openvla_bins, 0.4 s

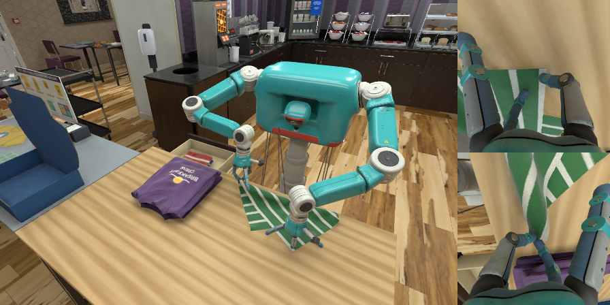R 59 116 1083, -2 89 46, -97 9 -21, 0, tips 0 -4 121, 96 0 108, 0 9 122, -95 0 110. L 238 328 894, 2 83 56, -29 54 -79, 27, tips 0 20 123, 95 0 109, 0 -20 123, -96 0 108. Base. Camera 1590, -2 -83 -55

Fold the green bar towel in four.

128 128 128 128 128 128 0 128 128 128 128 128 128 128 128 128 128 128 128 129 131 130 128 128 128 55 128 128 128 128 128 128 128 128 128 128 128 128 128 128 128
